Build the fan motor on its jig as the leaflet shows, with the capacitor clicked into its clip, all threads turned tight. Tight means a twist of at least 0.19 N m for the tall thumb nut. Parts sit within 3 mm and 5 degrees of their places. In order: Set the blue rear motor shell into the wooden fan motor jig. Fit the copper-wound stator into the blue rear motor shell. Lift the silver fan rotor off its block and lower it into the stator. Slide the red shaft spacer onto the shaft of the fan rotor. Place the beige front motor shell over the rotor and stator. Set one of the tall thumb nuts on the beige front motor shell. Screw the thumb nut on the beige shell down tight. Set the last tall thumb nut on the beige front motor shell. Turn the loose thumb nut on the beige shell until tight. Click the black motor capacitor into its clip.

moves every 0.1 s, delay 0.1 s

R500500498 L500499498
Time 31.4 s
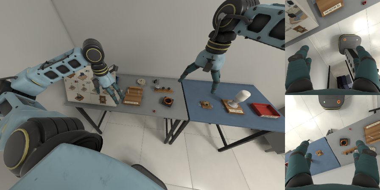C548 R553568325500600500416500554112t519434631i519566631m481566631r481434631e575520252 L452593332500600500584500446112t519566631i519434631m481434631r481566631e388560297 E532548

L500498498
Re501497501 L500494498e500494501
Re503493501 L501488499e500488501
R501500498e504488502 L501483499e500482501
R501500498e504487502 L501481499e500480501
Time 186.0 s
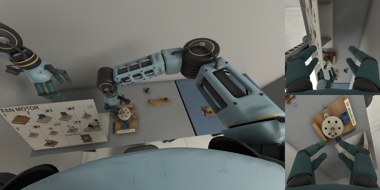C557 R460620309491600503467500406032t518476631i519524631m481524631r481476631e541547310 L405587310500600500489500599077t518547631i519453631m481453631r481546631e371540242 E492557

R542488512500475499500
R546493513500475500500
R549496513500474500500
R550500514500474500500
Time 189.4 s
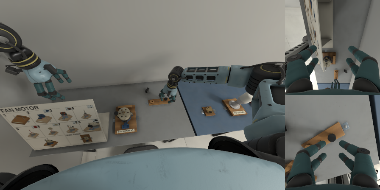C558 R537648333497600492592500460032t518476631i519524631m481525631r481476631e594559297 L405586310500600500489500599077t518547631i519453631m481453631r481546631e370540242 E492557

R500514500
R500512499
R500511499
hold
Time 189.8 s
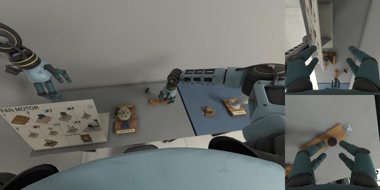C558 R537652334497600492592500460032t518476631i519524631m481525631r481476631e593561297 L405586310500600500489500599077t518547631i519453631m481453631r481546631e370540242 E492557

hold
hold
Rt500506500i500496500m500494500r500504500
Rm500490500
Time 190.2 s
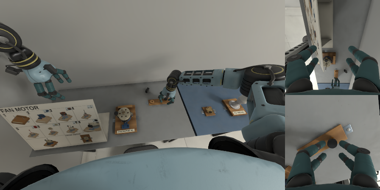C558 R537654334497600492592500460032t518476631i519524631m481525631r481476631e592562298 L405586310500600500489500599077t518547631i519453631m481453631r481546631e370540242 E492557

Ri500496500m500495500r500504500
Rt500505500i500496500m500495500r500504500
Rt500502500i500496500m500497500r500504500
Rt500501499i500501500r500504500
Rt500502499i500499500m500499500r500501500
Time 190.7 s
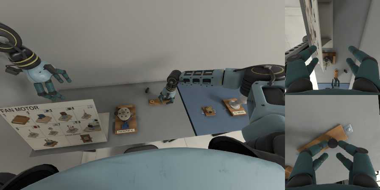C558 R537654334497600492592500460023t518482632i519520631m481516631r481481631e592562298 L405586310500600500489500599077t518547631i519453631m481453631r481546631e370540242 E492557

R501500499t500509497i500490497m500492497r500508497
Rt500514495i500479492m500483492r500516493
Rt500517493i500474488m500478489r500522490
R501499499r500516492
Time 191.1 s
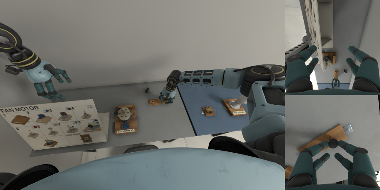C558 R537654334497600492592500460020t518484631i519520631m481506627r481491627e592562298 L405586310500600500489500599077t518547631i519453631m481453631r481546631e370540242 E492557

R501494499i500474489m500489495
R500489499r500511495e500494501
R500483499t500511496i500482493m500496498r500504498e502490500
R500481499t500507498i500488496m500501501r500499501
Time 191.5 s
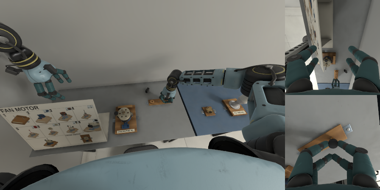C558 R537652334497600492592500460019t518484630i519519631m481504627r481493627e593560297 L405586310500600500489500599077t518547631i519453631m481453631r481546631e370540242 E492557

R501481499
R501483499
R501488499
hold
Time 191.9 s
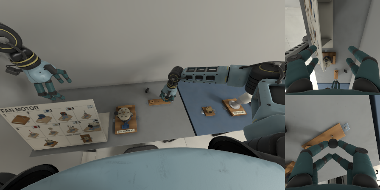C558 R537647334497600492592500460020t518484631i519520631m481506628r481491628e594557297 L405587310500600500489500599077t518547631i519453631m481453631r481546631e370540242 E492557

hold
R500499499
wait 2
R497494498500490500500
R493489496500479500500
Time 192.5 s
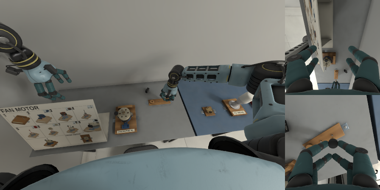C558 R537646334497600492592500460020t518484631i519520631m481506628r481491628e594557297 L405587310500600500489500599077t518547631i519453631m481453631r481546631e370540242 E492557

R487485493500468500500
R482485491500462500500
R477486489500460500500t500509497i500486495m500498499r500502499
R475488488500459500500t500511497i500484494m500496498r500504498
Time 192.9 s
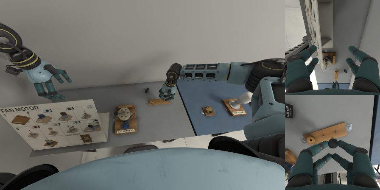C558 R533641332500600491600500494020t518484631i519520631m481506628r481491628e592556299 L405587310500600500489500599077t518547631i519453631m481453631r481546631e370540242 E492557

R473489487500458500500t500512496i500481493m500493497r500507497e480494513
R473490487500458500500t500514495i500479492m500492496r500509496
R472491487500458500500t500515494i500477490m500490495r500510495
R472492486500458500500i500476490r500510495
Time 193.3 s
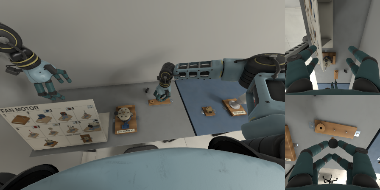C558 R524638328504600492592500540019t518484631i519520631m481505627r481493627e586554303 L405587310500600500489500599077t518547631i519453631m481453631r481546631e370540242 E492557

R471492486500458500500t500514494i500478491m500491495r500509496
R471492486500458500500t500513495i500479492m500493496r500507497
R471492486500458501500
R471493485500458501500
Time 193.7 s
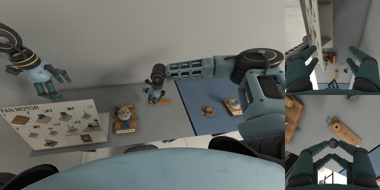C558 R515635324507600495562499578019t518484631i519520631m481505627r481493627e578553306 L405586310500600500489500599077t518547631i519453631m481453631r481546631e370540242 E492557

R470493485500459501500e475495509
R470493485500459500500e472494509
R471492486500459500500
R471493486500458500500
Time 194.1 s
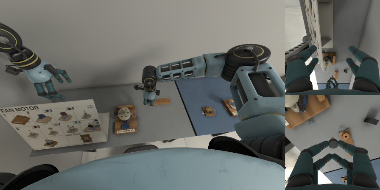C558 R505633319509600499520500598019t518484631i519520631m481505627r481493627e570551309 L405587310500600500489500599077t518547631i519453631m481453631r481546631e370540242 E492557

R471493486500458500500
R471493486500458500500
R471493486500458500500
R471494486500458501500
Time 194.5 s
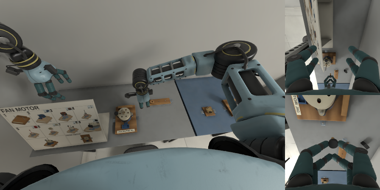C558 R495631315509600503472500596019t518484631i519520631m481505627r481493627e561551311 L405587310500600500489500599077t518547631i519453631m481453631r481546631e370540242 E492557

R471495486500458501500
R472496486500459501500
R475498487500463500500
R479501488500468500500
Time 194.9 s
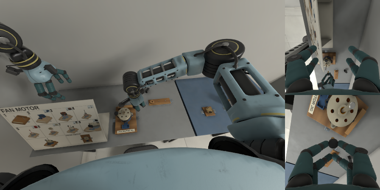C558 R486630311506600506436500577019t518484631i519520631m481505627r481493627e555550311 L405587310500600500489500599077t518547631i519453631m481453631r481546631e370540242 E492557

R486505492500479500500
R493508495
R499507498
R501505499500499501500
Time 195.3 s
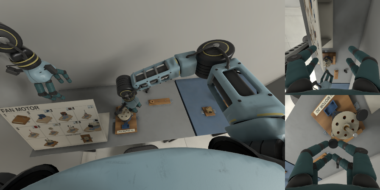C557 R480631309505600507416500555019t518484631i519520631m481505627r481493627e550552311 L405587310500600500489500599077t518547631i519453631m481453631r481546631e371540242 E492557

hold
R501501499
R501501499500500500500
hold
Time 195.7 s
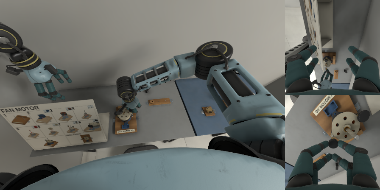C558 R480632309504600507416500554019t518484631i519520631m481505627r481493627e550552311 L405587310500600500489500599077t518547631i519453631m481453631r481546631e370540242 E492557

hold
hold
R502502499
R502505499
R502508499
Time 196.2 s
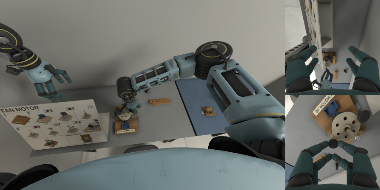C558 R480633309504600507416500554019t518484631i519520631m481505627r481493627e550552311 L405587310500600500489500599077t518547631i519453631m481453631r481546631e370540242 E492557

R502509499
R502508499
R501507499
R501507499
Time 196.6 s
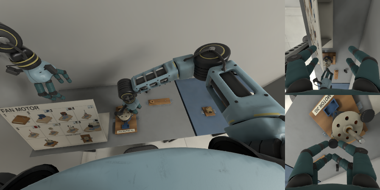C558 R481636309505600507416500555019t518484631i519520631m481505627r481493627e549554311 L405587310500600500489500599077t518547631i519453631m481453631r481546631e370540242 E492557

R501506499
R501504499
R502502498501504501500t500508497i500484494m500499499r500502499
R504500496501524500500t500509497i500483494m500497499r500503499
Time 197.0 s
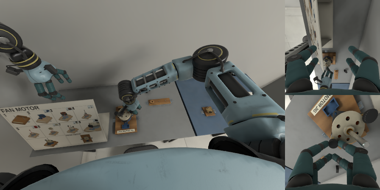C558 R480638309504600507416500555019t518484631i519520631m481505627r481493627e549555311 L405587310500600500489500599077t518547631i519453631m481453631r481546631e370540242 E492557

R506500493500548500500t500505499i500488496m500502501r500498501
R506500490500567500500t500508497i500484494m500498499r500501499e499504500
R505500489500576500500t500510497i500482493m500496498r500504498e500505500
R503500488500578500500t501511496i500481493m500494497r500506497
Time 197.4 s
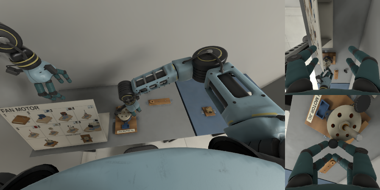C558 R482637307507600505455499589020t518484631i519520631m481506628r481492628e549555311 L405586310500600500489500599077t518547631i519453631m481453631r481546631e371540242 E492557

R500500487500578500500t501512495i500478491m500492496r500508496
R498500488500578500500t500514494i500476490m500490495r500510495
R496500489499574500500t500514495m500491495r500509496
R497500492499554500500t500514495m500490495r500510496
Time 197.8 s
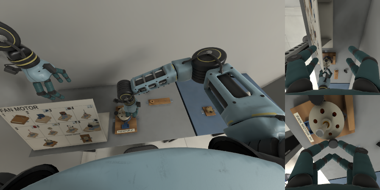C558 R481637303508600498540499592019t519484631i519520631m481505627r481493627e549558311 L405586310500600500489500599077t518547631i519453631m481453631r481546631e370540242 E492557

R498500495500530500500i500475489r500510495
hold
R501500498500503501500t500513495i500477491m500492496r500508496
Ri500478491
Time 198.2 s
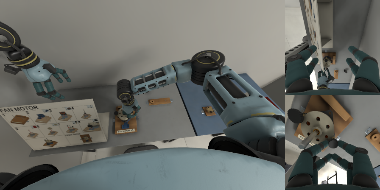C558 R480637302507600495570499571019t519484631i519520631m481505627r481493627e549559310 L405586310500600500489500599077t518547631i519453631m481453631r481546631e370540242 E492557

Rt500512496i500479492m500493497r500507497
Rr500506497
Rt500506498i500489496m500497498r500503498
R502499499t500500499i500499500m500500499r500501500
R504499501500485500500t500498500i500502500m500502500r500498500
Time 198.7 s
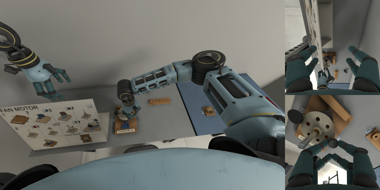C558 R481637302506600494571500571021t519484631i519520631m481505627r481492627e550559310 L405586310500600500489500599077t518547631i519453631m481453631r481546631e371540242 E492557

R506499505500462500500t500496500i500504500m500504500r500496500
R506499508500440500500t500496500i500504500m500504500r500496500
R505499510500428500500i500503500
R503500511500424500500i500499500m500507502r500495502
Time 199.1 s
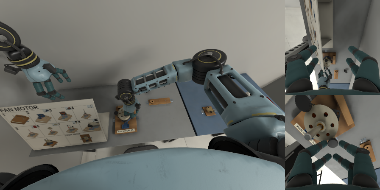C557 R482637304508600498525500597029t519479631i519524631m481509627r481489627e550557311 L405586310500600500489500599077t518547631i519453631m481453631r481546631e370540242 E492557

R500500511500422500500i500497500m500509503r500493503
R497500510500422500500m500509503r500492503
R495499509500422500500m500507502r500493502
R496499506500435499500t500505500i500496500m500500501r500500501
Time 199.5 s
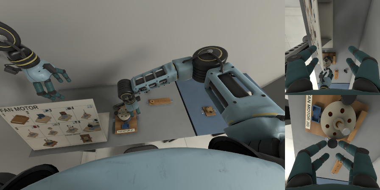C558 R481637308507600505441500581027t519479631i519522631m481518630r481482630e549555311 L405586310500600500489500599077t518547631i519453631m481453631r481546631e370540242 E492557

R497499504500458500500i500496500m500498501
R501499500501493500500i500496500
R504500496500530500500t500501499i500497499m500498499r500502499
R507500493500558500500t500505497i500492497m500494497r500507497e501502500
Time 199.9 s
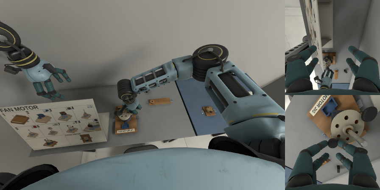C557 R481637309506600507424500565022t519482631i519520631m481516631r481483631e549554311 L405586310500600500489500599077t518547631i519453631m481453631r481546631e370540242 E492557

R507500490500572500500t500509496i500486495m500489495r500512495e502504500
R505499489500577500500i500486495m500489496
R503499488500578500500t500509497i500486495r500508497
R500499488500579500500
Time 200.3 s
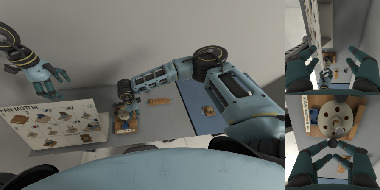C558 R482636305509600500496500600020t519483630i519518631m481507627r481493627e549556311 L405585310500600500489500599077t518547631i519453631m481453631r481546631e371540242 E492557

R498499488500579500500i500486495
R497499490500566500500t500504499i500493498m500499500r500501500
R499499493500541500500t500499500i500499500m500500499r500499500
R501499498500506500500t500498500i500502500m500502500r500498500
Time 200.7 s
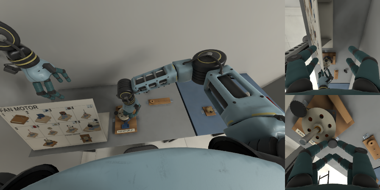C558 R481636302507600494563500578020t519482630i519519631m481507627r481493627e550558311 L405585310500600500489500599077t518547631i519453631m481453631r481546631e371540242 E492557

R504499503500469500500t500498500i500503500m500503500r500497500
R505499506500442500500
R504500509500428501500t500499500
R502500510500424500500i500499500m500506502r500494502
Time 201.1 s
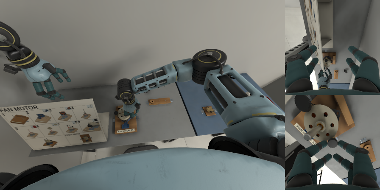C557 R482636304508600497535500594025t519480630i519521631m481509627r481490627e550558311 L405585310500600500489500599077t518547631i519453631m481453631r481546631e370540242 E492557

R500500511500423500500i500499500m500507502r500493502
R498499510500422500500m500509503r500492503
R496499509500422500500r500494502e496491500
R496499507500435500500t500503500i500496500m500501502r500499502e497491500
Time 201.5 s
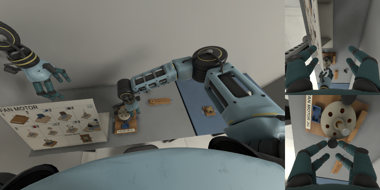C558 R481637308507600505441500581025t519480630i519521631m481517630r481483630e549555311 L405585310500600500489500599077t518547631i519453631m481453631r481546631e370540242 E492557

R497500504501458500500
R501500500501493501500t500503501i500496500
R504500496500530501500t499500500i500497499m500499500r500501500
R507500492500557501500t500504499i500492498m500494498r500506498
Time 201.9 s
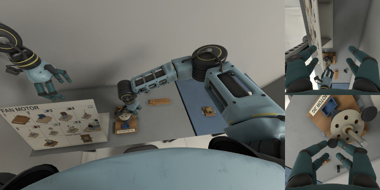C557 R481638309505600507424500565022t519481631i519519631m481517631r481484631e549555311 L405587310500600500489500599077t518547631i519453631m481453631r481546631e370540242 E492557

R507500490500572500500t500508497i500486495m500489496r500511496
R505499488500577500500i500486495m500488495r500512495
R503499487500578500500t500510497i500484494m500489496r500510496
R501499487500579500500m500494498
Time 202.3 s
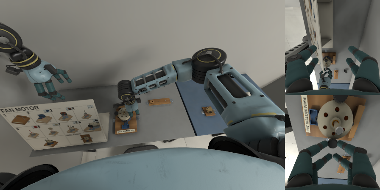C558 R482638305509600501497500600020t519482630i519518631m481507627r481493627e550558311 L405587310500600500489500599077t518547631i519453631m481453631r481546631e370540242 E492557

R498499488500579500500r500504499
R497499490500565500500t500504498i500492497m500498499r500502499
R498499494500541500500t500499500i500499500m500501500r500500499
R501499498500505500500t500497500i500502500m500503500r500498500
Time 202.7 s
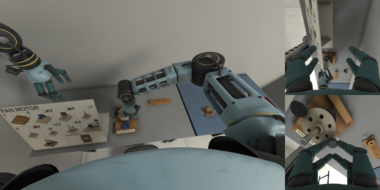C558 R481638302507600495566500575021t519482630i519519631m481507627r481493627e550561310 L405587310500600500489500599077t518547631i519453631m481453631r481546631e370540242 E492557

R504499503500469500500t500496500i500503500m500504500r500496500
R505500506500443500500e497490501
R505500509500429500500t500499500
R503500510500424500500m500507502r500493502
